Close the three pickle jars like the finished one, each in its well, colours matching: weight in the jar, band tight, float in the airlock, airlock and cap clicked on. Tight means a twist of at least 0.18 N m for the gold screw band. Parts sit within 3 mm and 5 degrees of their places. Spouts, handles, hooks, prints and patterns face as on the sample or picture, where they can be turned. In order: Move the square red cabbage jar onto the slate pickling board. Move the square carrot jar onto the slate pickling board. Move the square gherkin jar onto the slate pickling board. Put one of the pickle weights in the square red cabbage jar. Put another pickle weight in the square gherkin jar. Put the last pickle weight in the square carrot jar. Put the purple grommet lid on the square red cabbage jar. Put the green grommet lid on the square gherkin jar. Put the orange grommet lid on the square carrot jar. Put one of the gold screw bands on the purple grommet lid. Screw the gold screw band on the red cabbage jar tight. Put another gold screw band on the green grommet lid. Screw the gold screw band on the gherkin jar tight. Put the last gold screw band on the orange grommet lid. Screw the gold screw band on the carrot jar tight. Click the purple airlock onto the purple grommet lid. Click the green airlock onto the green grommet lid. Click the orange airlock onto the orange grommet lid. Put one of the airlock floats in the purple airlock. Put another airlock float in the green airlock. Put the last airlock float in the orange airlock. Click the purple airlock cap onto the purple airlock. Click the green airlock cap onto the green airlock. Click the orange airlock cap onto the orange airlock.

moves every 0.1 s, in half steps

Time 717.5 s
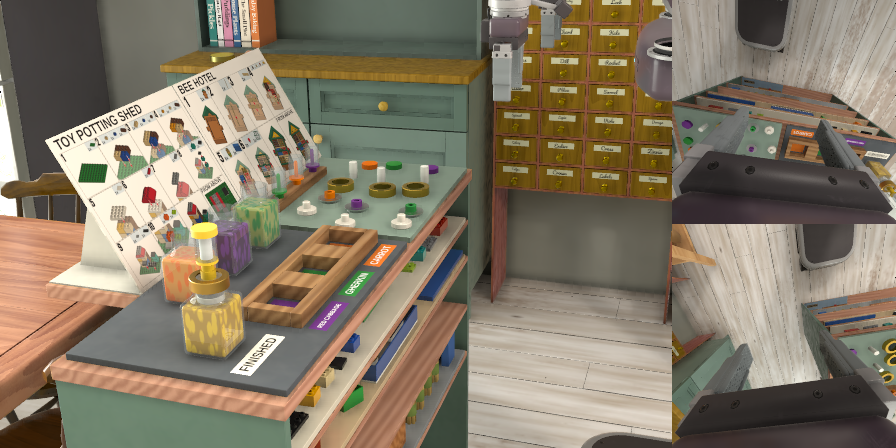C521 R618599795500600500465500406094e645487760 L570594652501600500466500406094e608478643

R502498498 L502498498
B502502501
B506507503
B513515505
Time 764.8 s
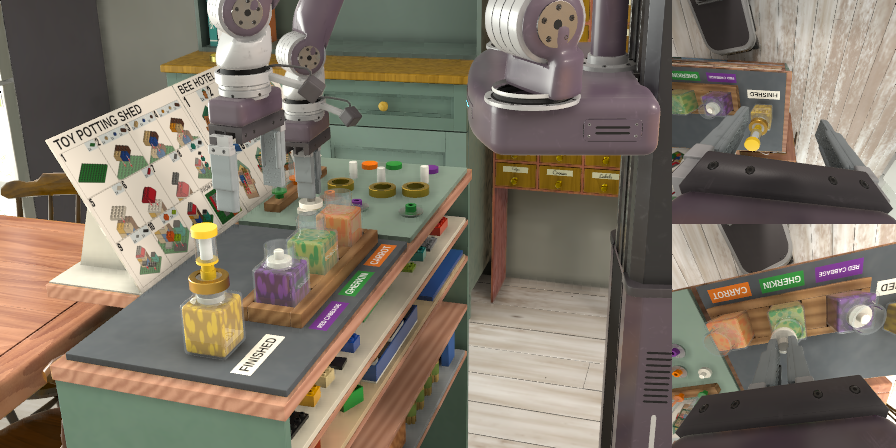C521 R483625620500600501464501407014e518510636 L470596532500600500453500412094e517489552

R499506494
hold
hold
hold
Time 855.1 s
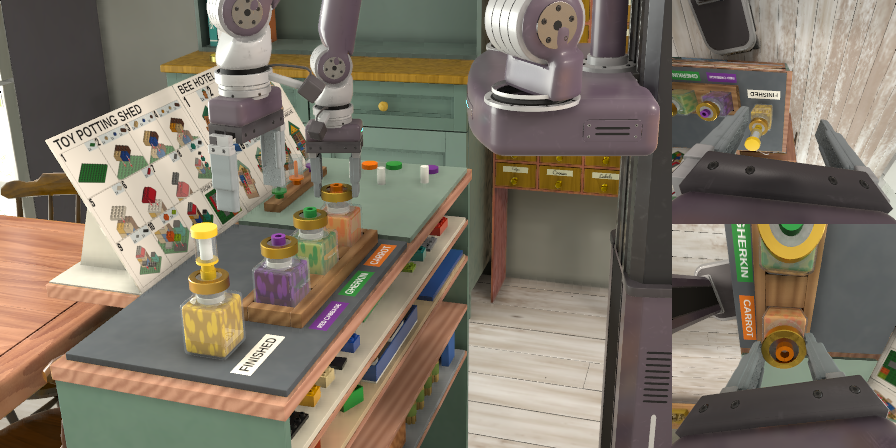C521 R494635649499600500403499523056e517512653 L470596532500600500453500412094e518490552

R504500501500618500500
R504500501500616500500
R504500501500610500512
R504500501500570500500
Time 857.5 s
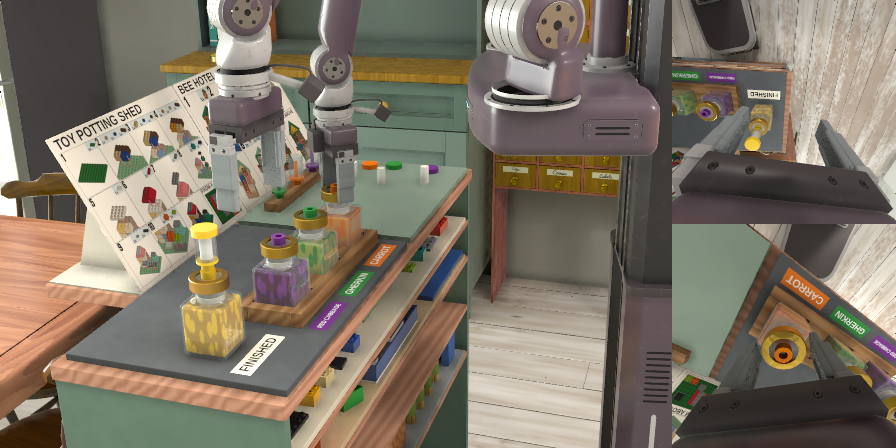C521 R494635649500600500547500412068e517512653 L470596532500600500453500412094e518490552

R502498502500384500500
R502498502500384500500
R502498502498384500500
R502498502498384500500
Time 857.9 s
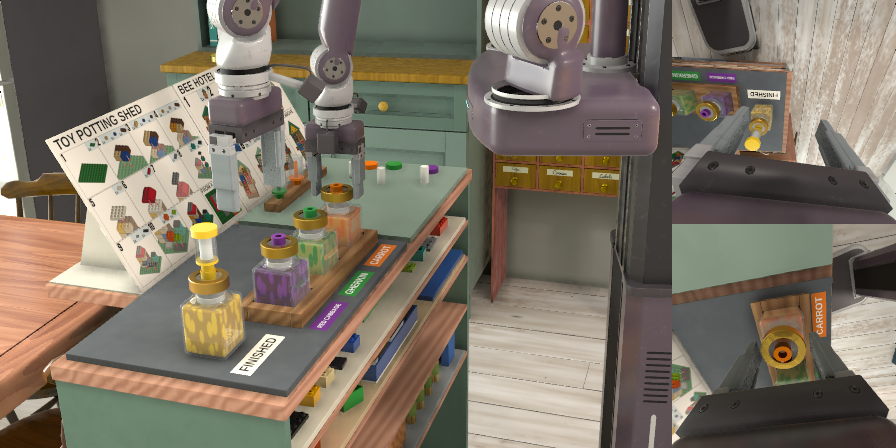C521 R494635649500600500597500476068e517512653 L470596532500600500453500412094e518490552

R502498502500382500500
R502498502500384500500
R502498502500386500500
R502498502500384500500
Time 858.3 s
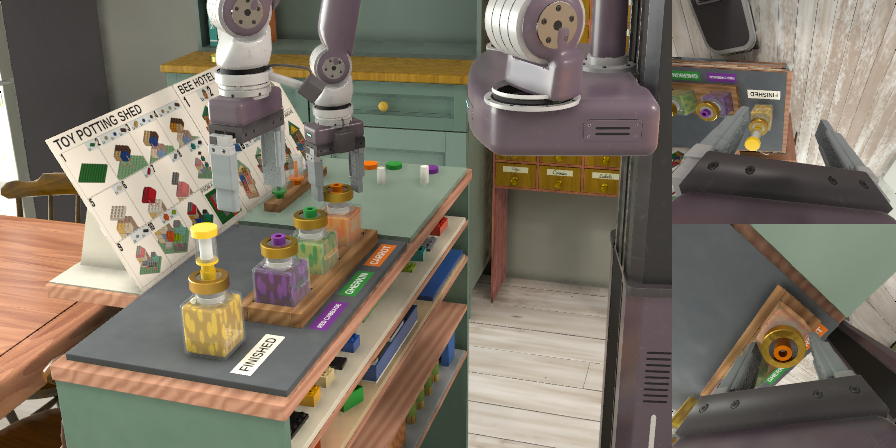C521 R494635649500600500588500547068e517512653 L470596532500600500453500412094e518490552

R502498502498392500500
R502500502498430500500
R502500502500472502500
hold
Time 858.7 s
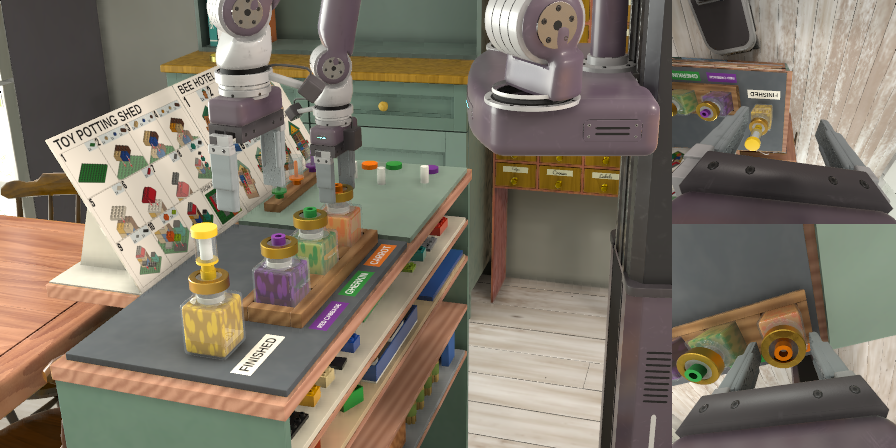C521 R494635649500600500544500590068e517512653 L470596532500600500453500412094e518490552

R504498501500500500476
hold
R502498502
hold
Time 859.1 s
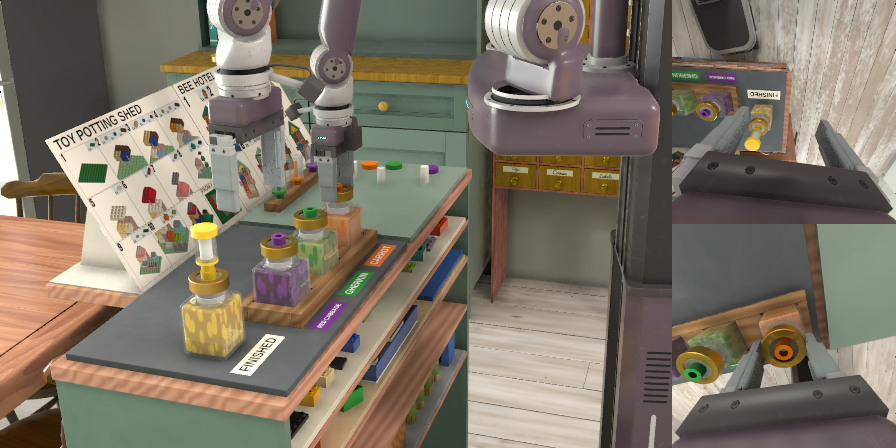C521 R494635649500600500543500590057e517512653 L470596532500600500453500412094e518490552

hold
hold
R502498502500548500500
R502500502500594500500
R502500502500616500500
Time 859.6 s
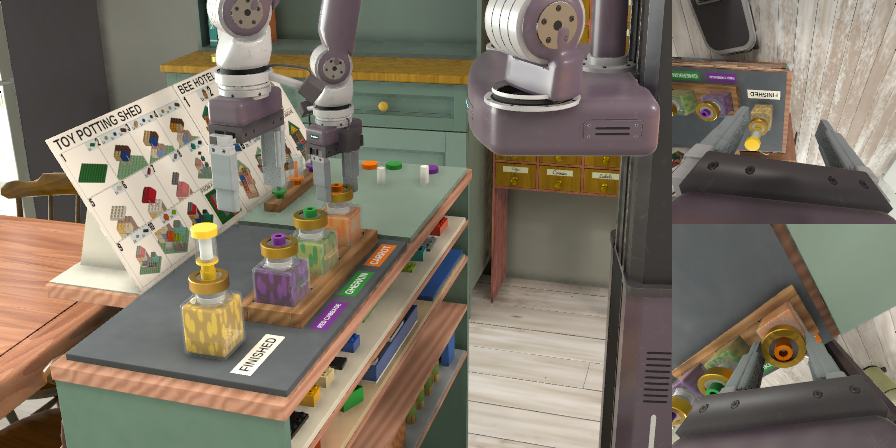C521 R494635649500600500577500564057e517512653 L470596532500600500453500412094e518490552

R502500502500614500500
R502500502500616500500
R502500504500618500500
R504500503500616500500
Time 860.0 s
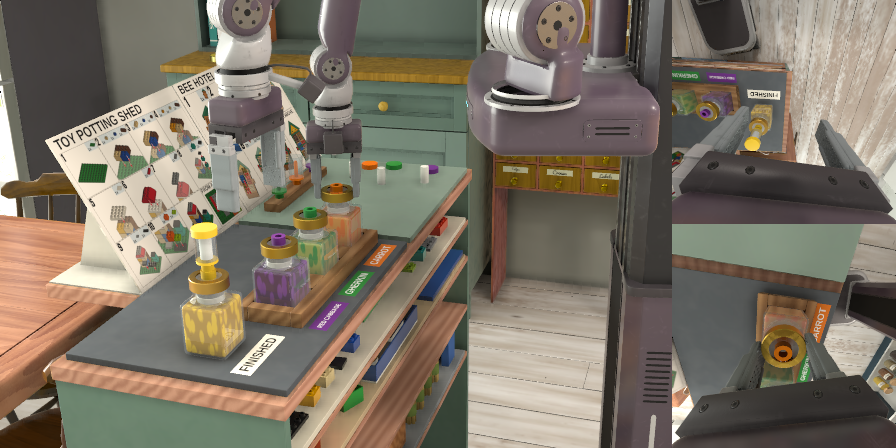C521 R494635649500600499599500486057e517512653 L470596532500600500453500412094e518490552

R504500503502616500500
R504500501502616500500
R504500503500614500500
R504500503500616500500
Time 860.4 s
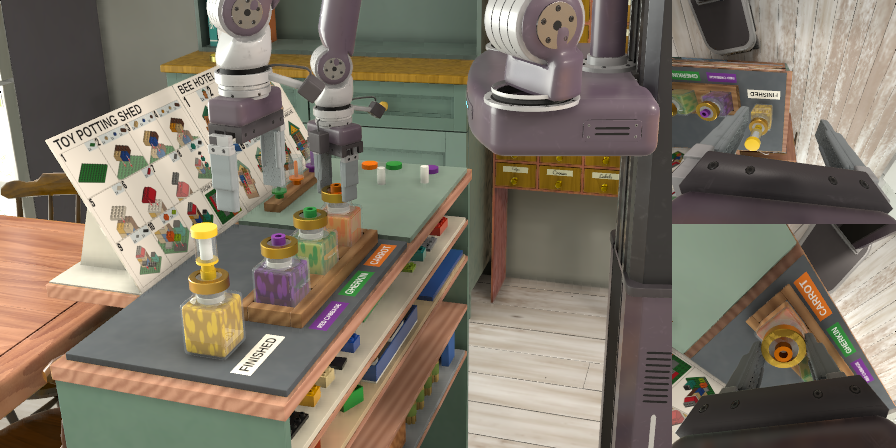C521 R494635649499600499557500417057e517512653 L470596532500600500453500412094e518490552

R504500501500618500500
R504500501502616498500
R504500501500616498500
R504500501500616500500
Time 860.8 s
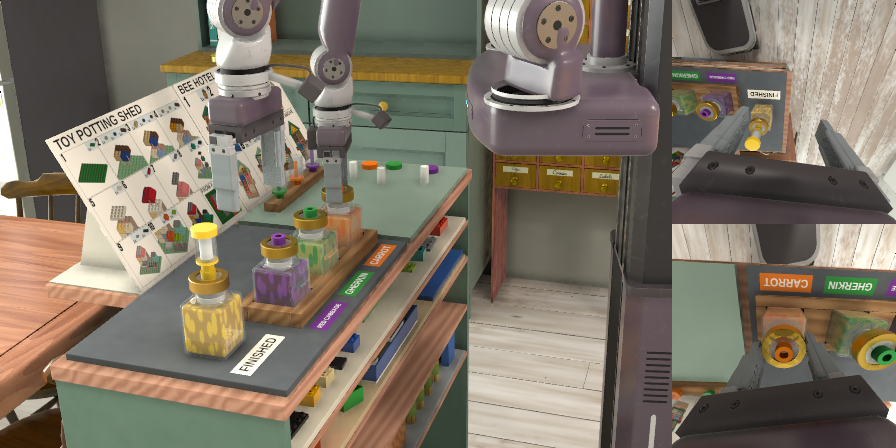C521 R494635649499600499476499403057e517513653 L470595532500600500453500412094e518490552

R504500501502616500500
R504500501502616498500
R504500501500616498500
R504500501500616500500
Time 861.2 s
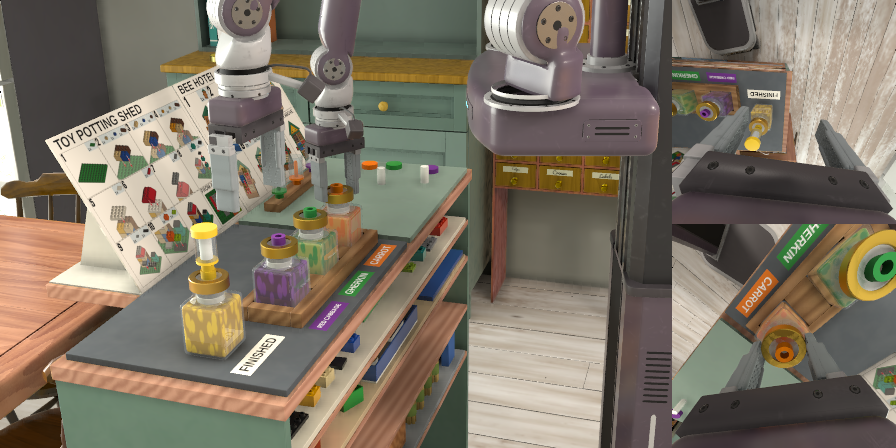C521 R494636649499600500417499444057e517513653 L470596532500600500453500412094e518490552

R504500501500616498500
R504500501500618498500
R504500501502618498500
R504500501502618498500
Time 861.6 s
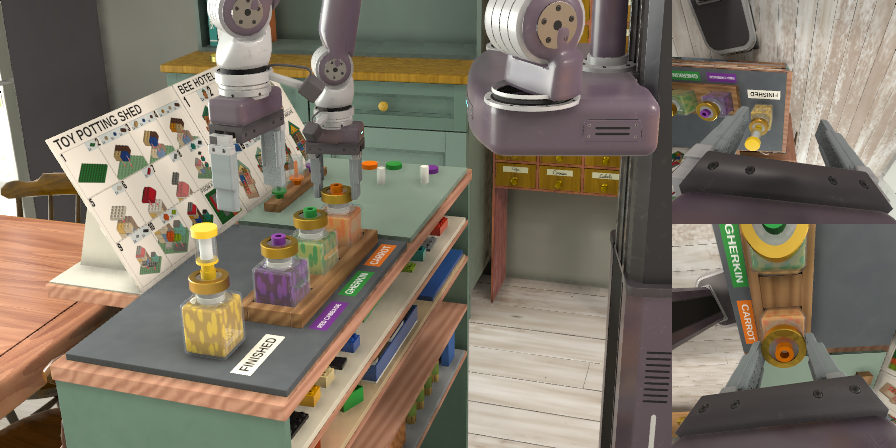C521 R494636649499600500406499534057e517513653 L470595532500600500453500412094e518490552

R504500501500614498500
R502500502500614498500
R502500502500610498500
R502500502500572500500
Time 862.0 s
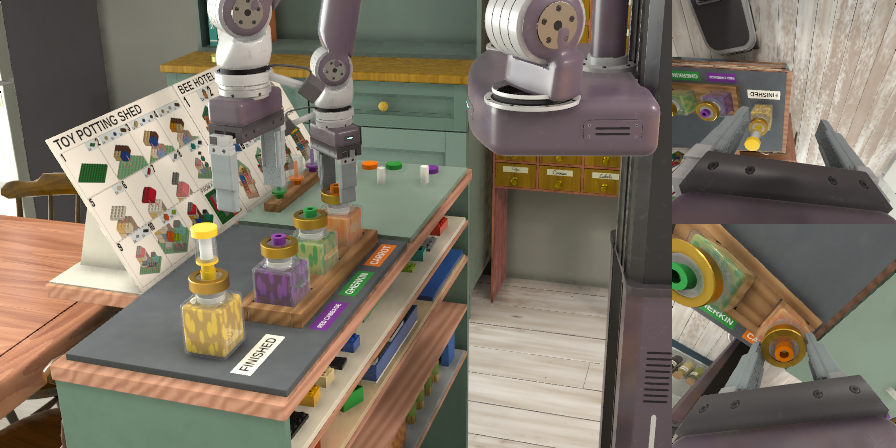C521 R494636649500600500456500590057e517513652 L470596532500600500453500412094e518490552

hold
R500500502500508500500
hold
hold
R500498502498504500518
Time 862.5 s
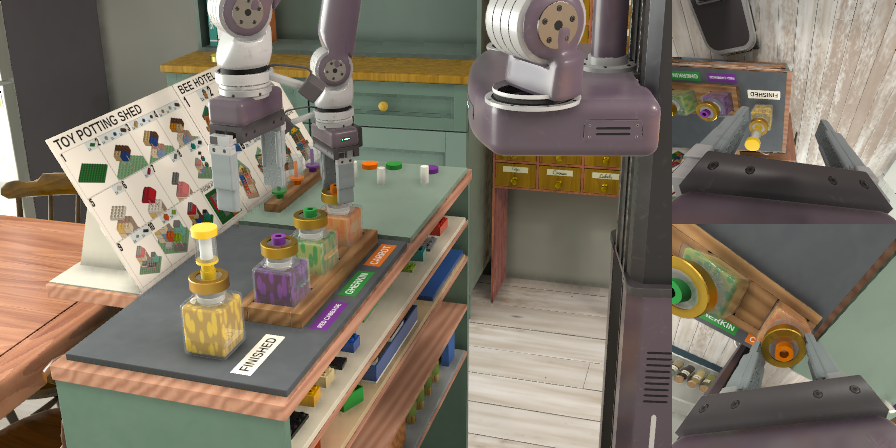C521 R494636649500600500460500592056e517513652 L470595532500600500453500412094e518490552

hold
hold
hold
R502500502
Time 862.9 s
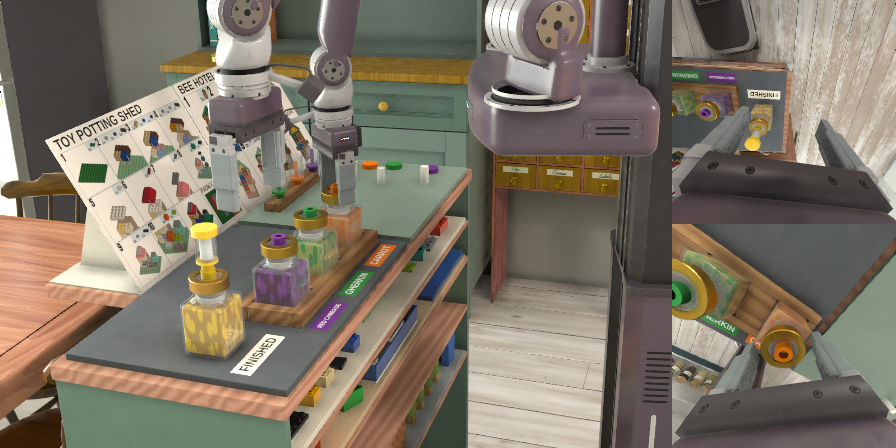C521 R494636649500600500461500592074e517513653 L470596532500600500453500412094e518490552

hold
R504494501
R502470502
R502450502500492500500
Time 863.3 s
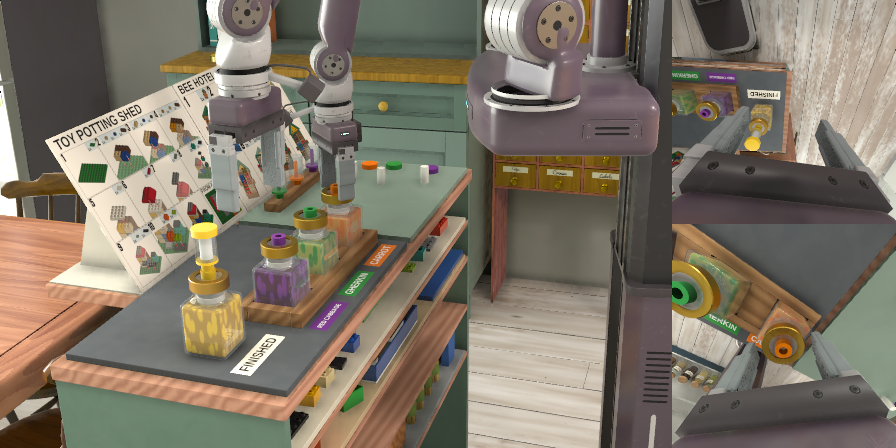C521 R494632649500600500461500592074e518511653 L470596532500600500453500412094e518490552

R502460502500454500500
R501482508500418500480
R497486539500420500500
R489480576500444500500
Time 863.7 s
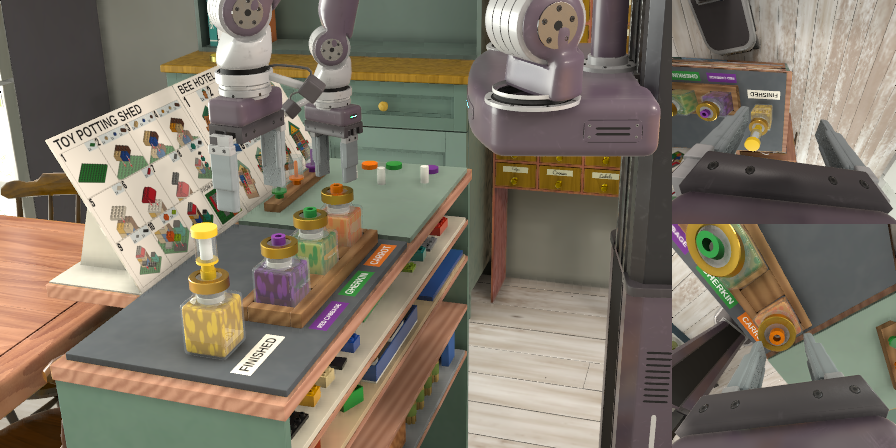C521 R493627654500600500423500564054e520506655 L470596532500600500453500412094e518490552

R486484602500460500500
R486496613500462500500
R486504615500462500500
R486508615500462500500
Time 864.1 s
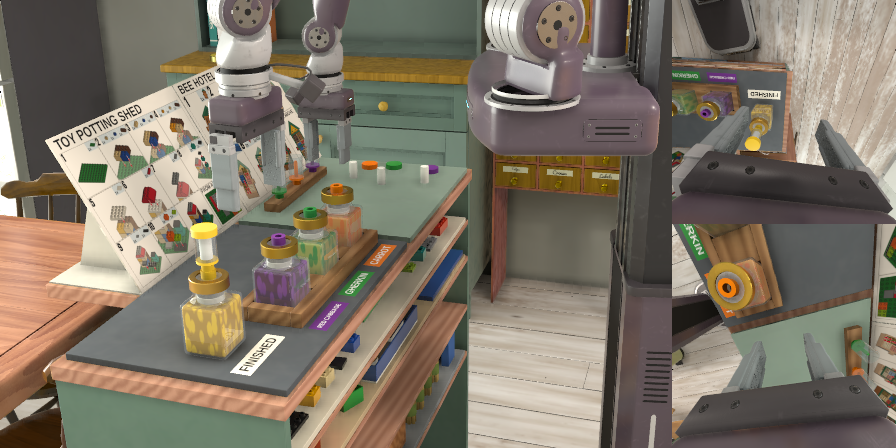C521 R490627674500600499410500544054e519506670 L470595533500600500453500412094e518490552

R486510615500464502500
R484510615502464502500
R484512613502462500500
R484512613502462500500
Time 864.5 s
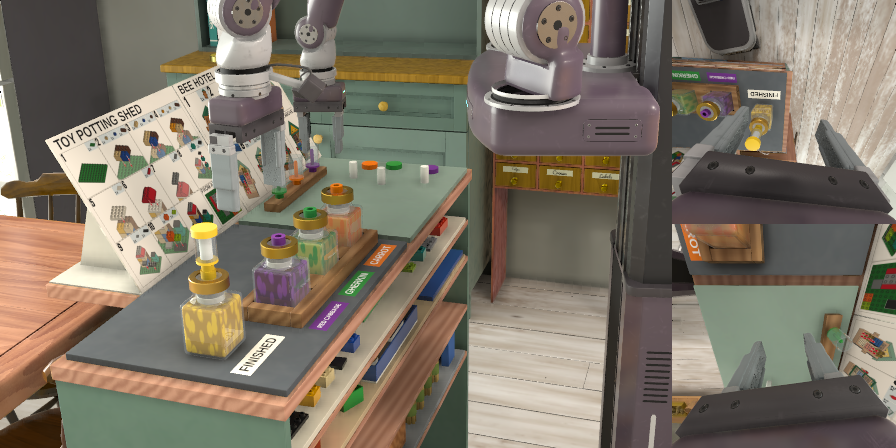C521 R486629700500600499401500514054e519511685 L470595533500600500453500412094e518490552

R484512615502462502500
R484510615502464502500
R486512613502464502500
R486512615502462502500
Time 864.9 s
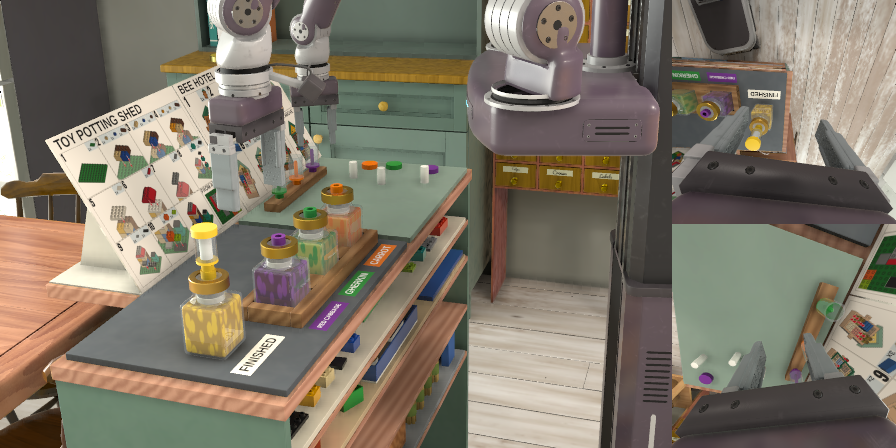C521 R483632723500600499401500487054e519518699 L470595533500600500453500412094e518490552

R484512615502462500500
R484510615502462500500
R483512611500462502500
R485516605500462502500
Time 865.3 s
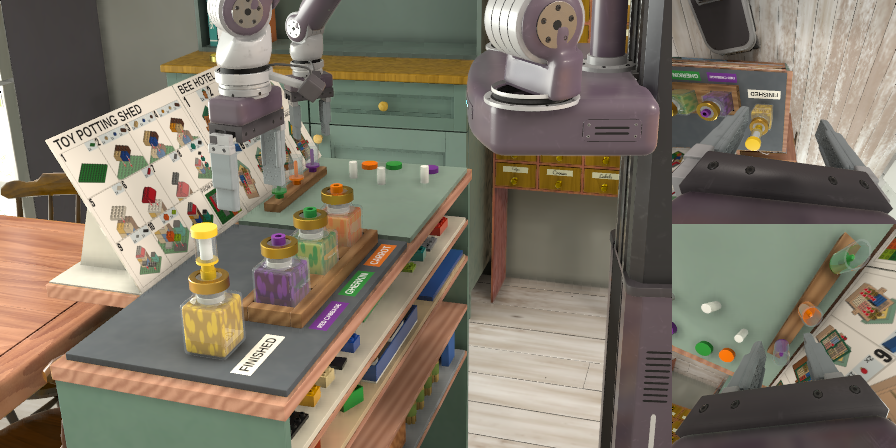C521 R480634747500600499408499461054e520531711 L470595533500600500453500412094e518490552

R490522580502464502500
R494524553502466502500
R497516525502478502500
R501504506
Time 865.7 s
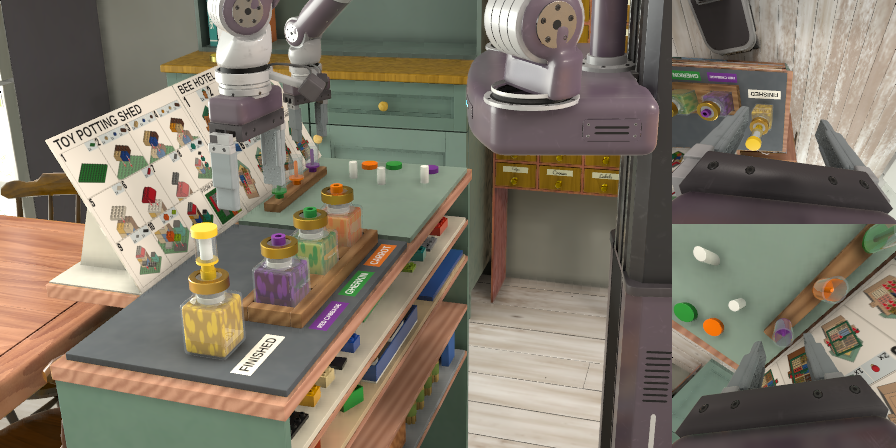C521 R479638756500600499417499444054e521543717 L470595533500600500453500412094e518490552

hold
R502498498502500500500
hold
hold
hold
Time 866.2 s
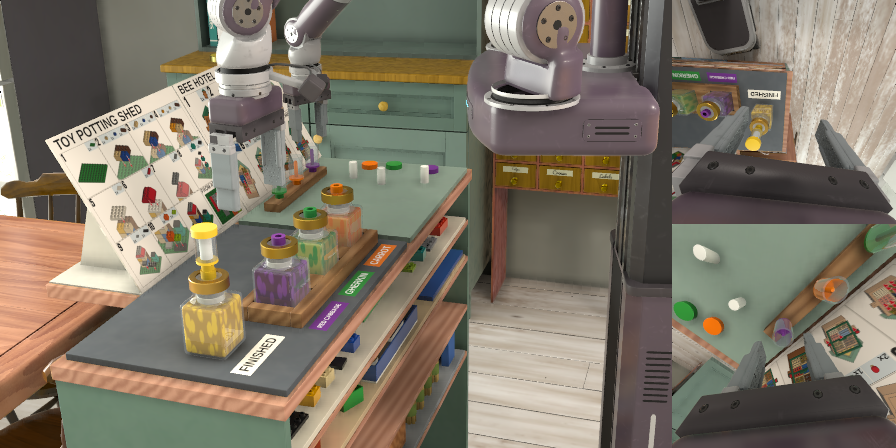C521 R479638756500600500418500443054e521543717 L470595533500600500453500412094e518490552

hold
R502496498
R501496496
hold
hold
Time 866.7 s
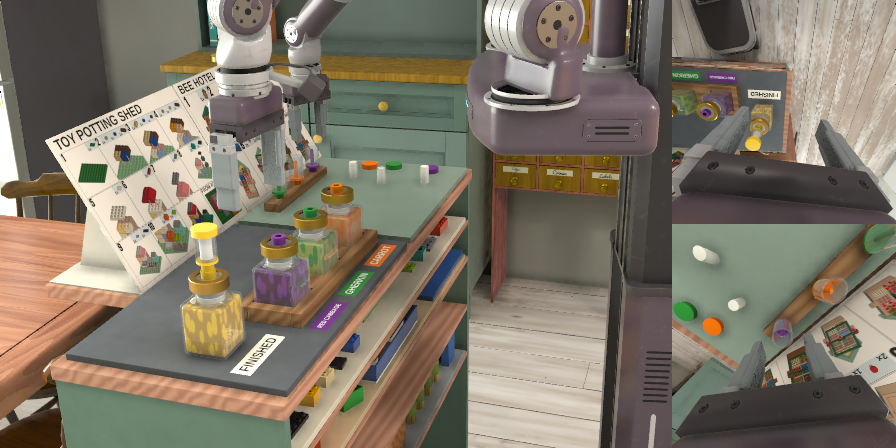C521 R478638756500600500418500443054e521543717 L470595533500600500453500412094e518490552

hold
R502498500
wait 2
R505512495
R509526493
R509538493
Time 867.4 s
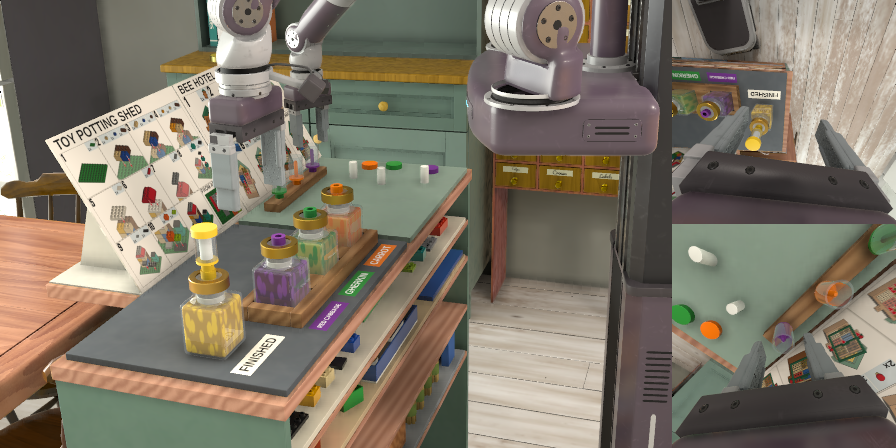C521 R479641756500600500418500443054e521544717 L470595533500600500453500412094e518490552

R504542498
R502542498
R502534498
R502520500
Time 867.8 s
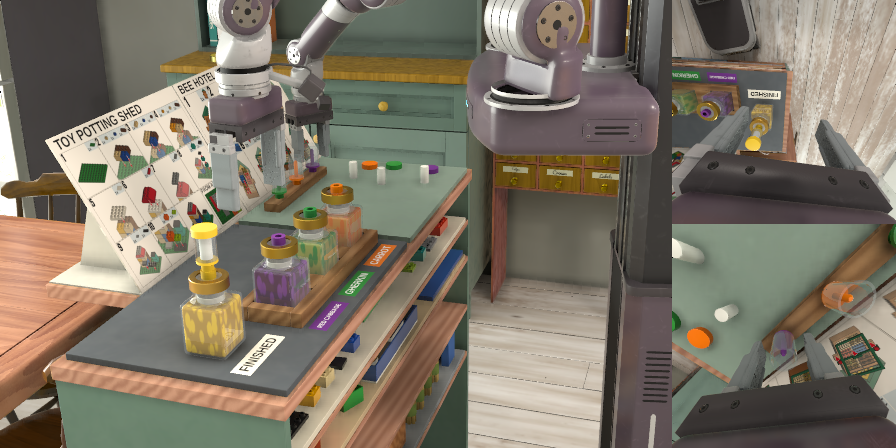C521 R479650755500600500418500443054e521552717 L470595533500600500453500412094e518490552

R502508500
hold
hold
R502498498500500500465
hold
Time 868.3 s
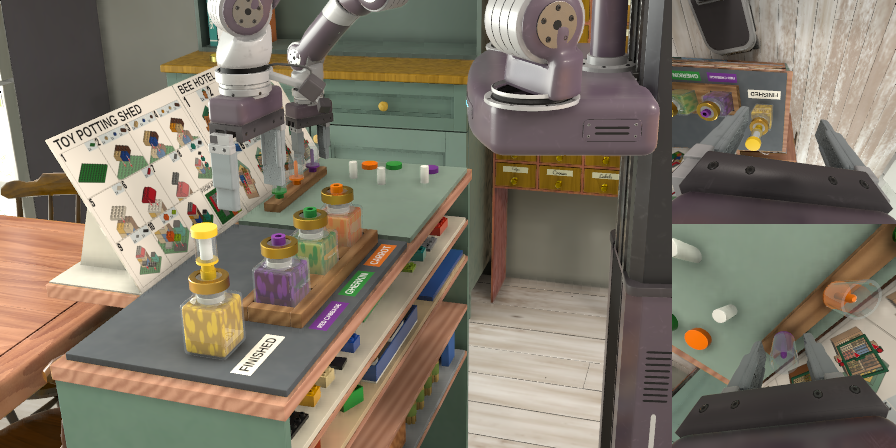C521 R479651755500600500418500443054e521553717 L470595533500600500453500412094e518490552

hold
hold
hold
hold
R502478500
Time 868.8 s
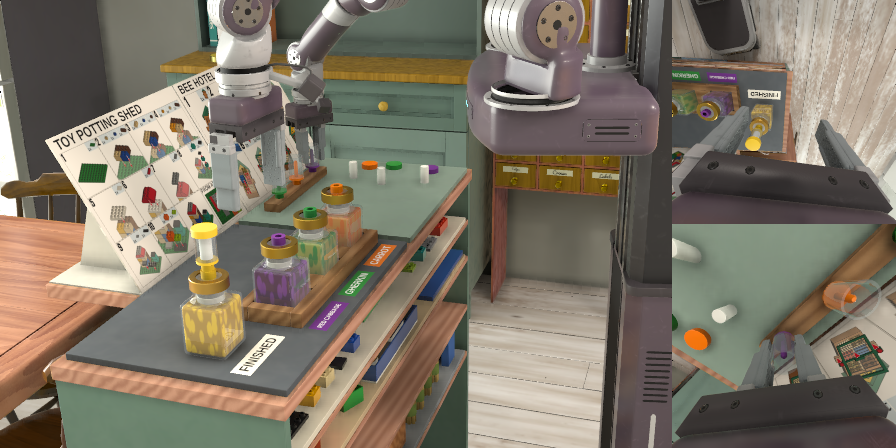C521 R479651755500600500418500443031e521553717 L470595533500600500453500412094e518490552

R501456496
R502430480500496500500
R501414460500492500500
R500412437500490500500
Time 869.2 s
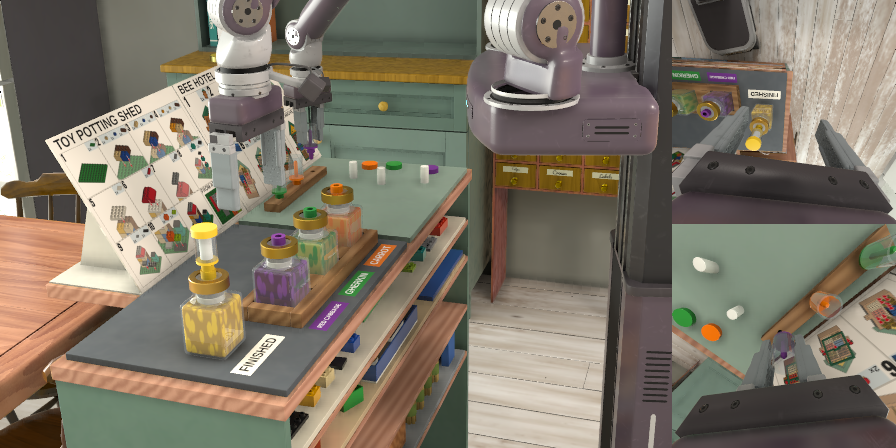C521 R479636750499600501420500440031e520539715 L470595533500600500453500412094e518490552

R500424419498488500500
R498446405498490498500
R497464396498490498500
R498480389498490498500
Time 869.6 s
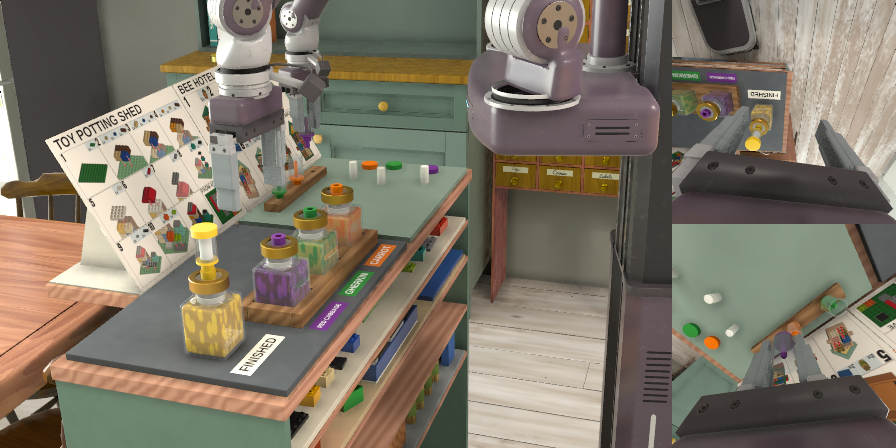C521 R478627733499600501424500435031e519522704 L470595533500600500453500412094e518490552

R498486389498488500500
R498486389500490500500
R498486387500490500500
R498486387498490498500
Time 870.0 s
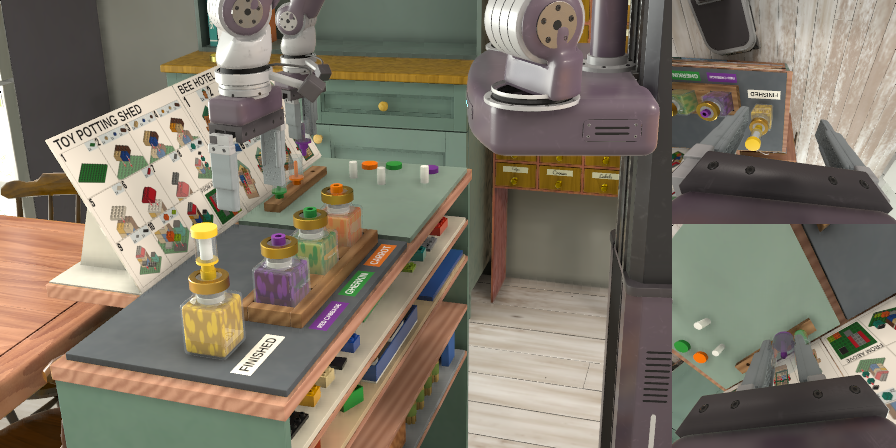C521 R477624707499600501430500429031e518513691 L470595533500600500453500412094e518490552

R496488388498488498500
R496488390498488500500
R496488390498490500500
R498486389498490500500
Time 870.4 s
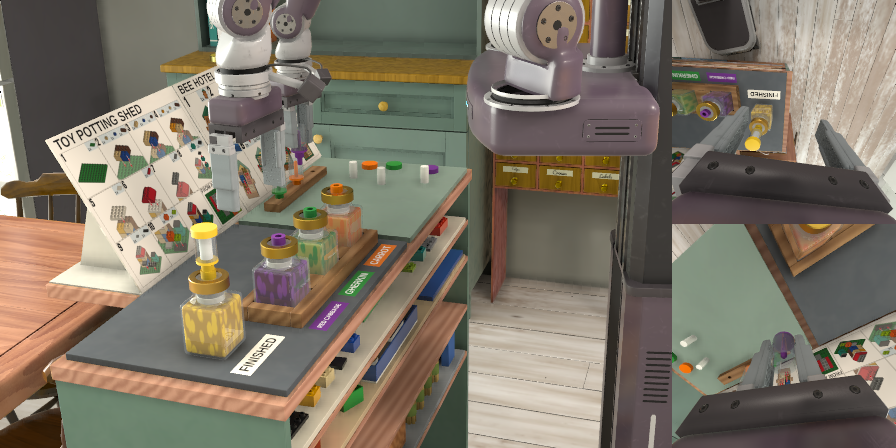C521 R476622685500600501435500424031e517509677 L470595533500600500453500412094e518490552

R498486389498490500500
R496488388498490500500
R496488390498490500500
R496488390498488500500
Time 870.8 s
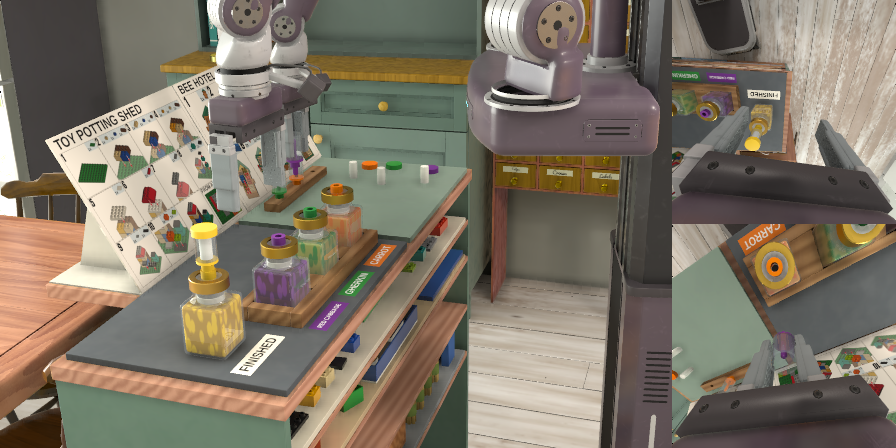C521 R475619662500600501441500419031e517507664 L470595532500600500453500412094e518490552

R498486389498488500500
R498488387498490500500
R496488390498490500500
R496488390500490500500
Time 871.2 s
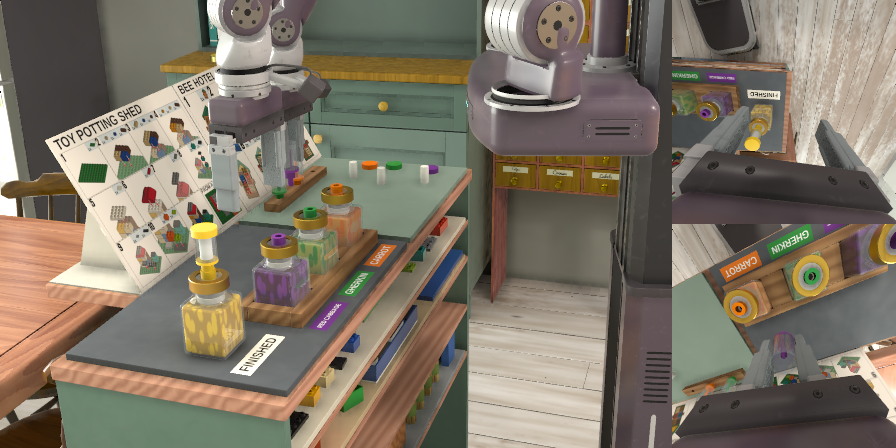C521 R473617639500600501447500415031e518507650 L470595532500600500453500412094e518490552

R496490388500488500500
R496492390498488500500
R498494389498490500500
R496494388498490500500
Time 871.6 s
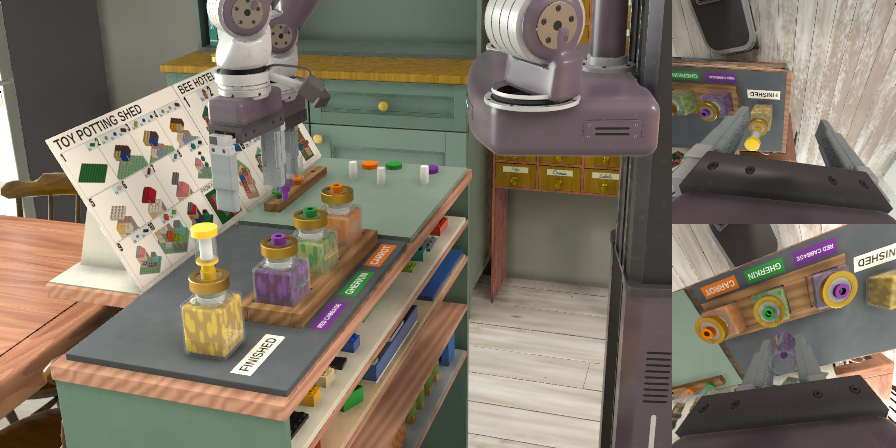C521 R472615616500600501454501411031e519510637 L470596532500600500453500412094e518490552

R496496390498490500500
R497498394498490500500
R498500402498488500500
R499508424498488500500
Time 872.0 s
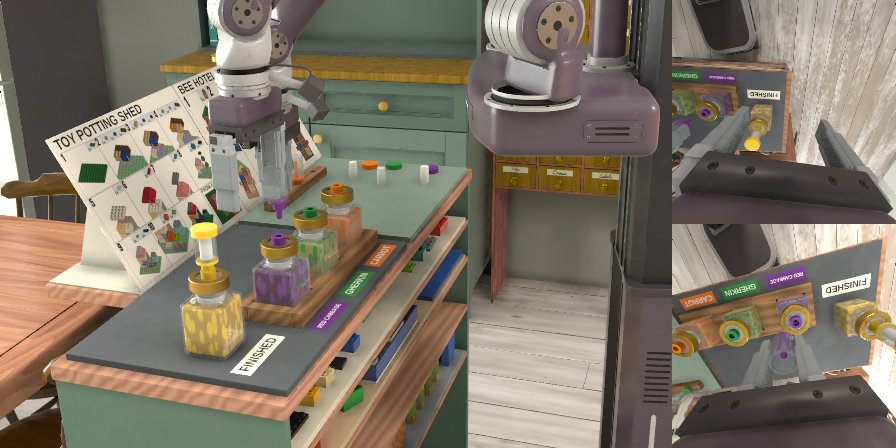C521 R471615596500600501460501408031e519517626 L470596532500600500453500412094e518490552

R500516452498490500500
R501512478
hold
hold
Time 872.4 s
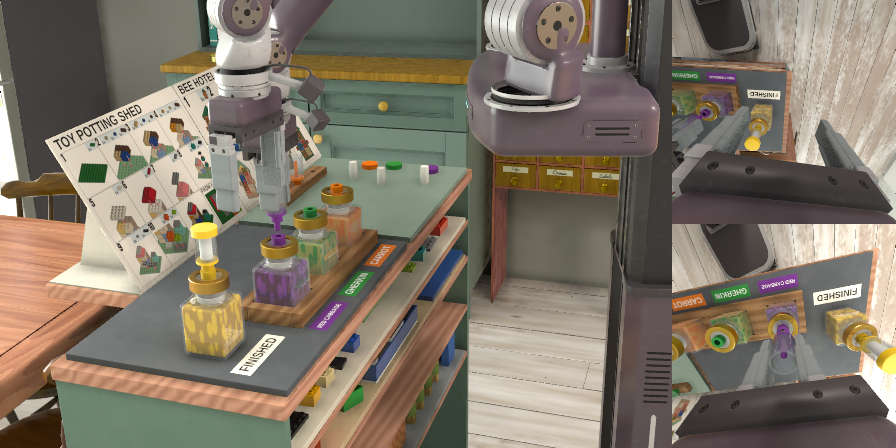C521 R471618590500600500464500407031e519522622 L470595532500600500453500412094e518490552

hold
hold
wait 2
R502500504
hold
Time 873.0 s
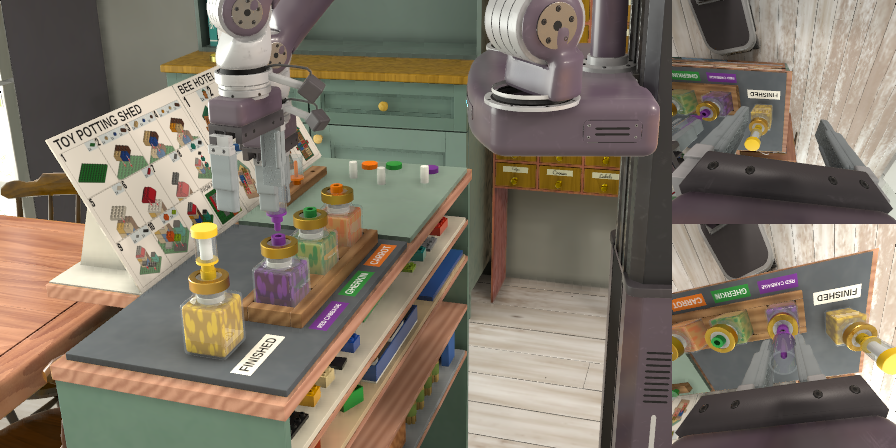C521 R471618590500600500464500407031e519522622 L470596532500600500453500412094e518490552

R504498503
hold
hold
hold
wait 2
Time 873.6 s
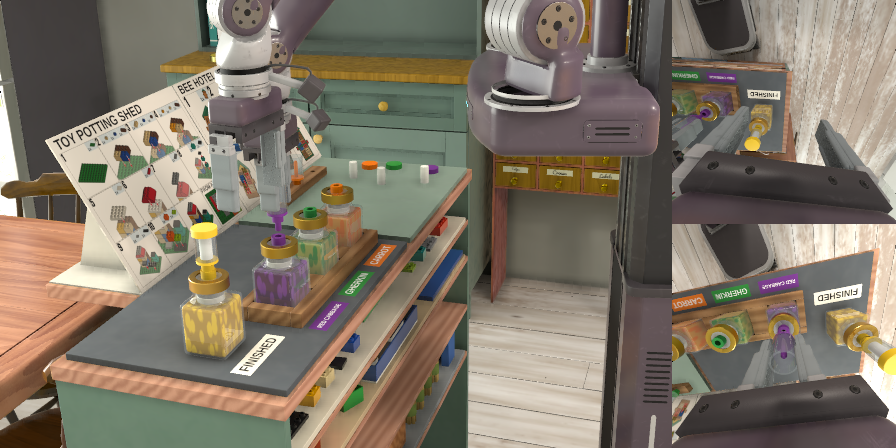C521 R471618590500600500464500407031e519522622 L470596532500600500453500412094e518490552

R500504504
R499512506
R500518504
R502518502
